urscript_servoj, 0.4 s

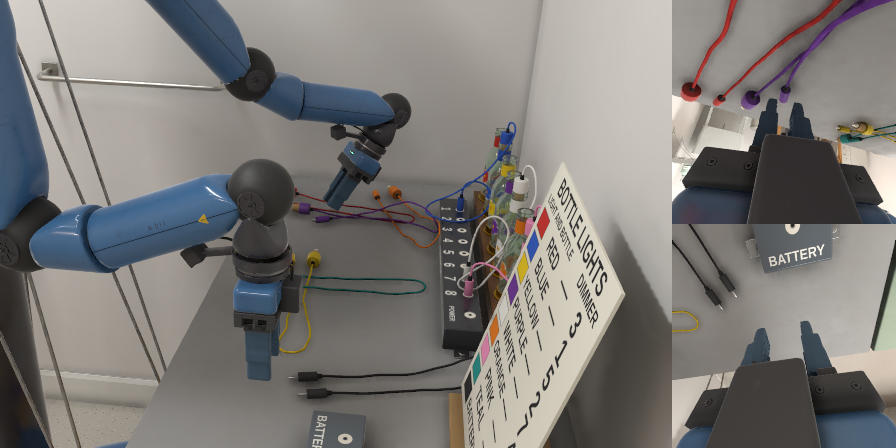R joints 6 0 114 0 -113 -6, 420 -250 127, 0 0 -100, 0 -100 0, 41. L joints 30 32 47 -4 -112 -6, 427 429 49, -50 -22 -84, 40 -91 0, 19. Torso joints 737. Base. Camera 582 -996 675, -9 90 -43, 99 12 3
servoj([0.1024, -0.0040, 1.9845, 0.0031, -1.9800, -0.0990]) # right
rq_move(143) # right
servoj([0.5208, 0.5599, 0.8173, -0.0626, -1.9524, -0.1103]) # left
rq_move(204) # left
set_torso([0.737])
set_base([0.000, 0.000, 0.0000])

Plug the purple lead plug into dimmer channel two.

servoj([0.5267, 0.5725, 0.6804, -0.0578, -1.8579, -0.0974]) # left
set_base([0.000, 0.000, 0.0002])
